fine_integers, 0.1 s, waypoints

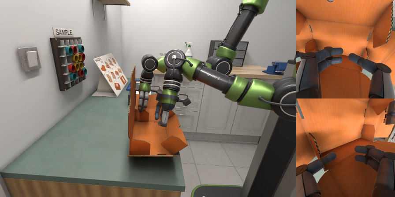R 574 -81 907, 10 65 -76, -12 76 64, 39, tips 0 -29 129, 12 28 130, -12 28 130. L 497 41 925, 21 -18 -96, 0 98 -18, 12, tips 0 15 129, 12 -14 130, -12 -14 130. Base. Camera 547 569 1240, -1 -93 -38, -100 -1 3
57358,-8085,90705,-1111,28214,10351,3947,0,-2900,12912,1151,2756,13047,-1152,2757,13047,49674,4060,92515,-260,29196,-2719,1178,0,1512,12923,1152,-1376,13038,-1151,-1376,13038,0,0,0

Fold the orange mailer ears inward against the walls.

57275,-7950,89611,-1089,28254,10615,4979,0,-4074,13303,1152,2762,13038,-1152,2762,13038,47639,6227,93045,-284,28714,-833,592,0,1162,12927,1151,-1015,13037,-1152,-1016,13037,7,-17,-8
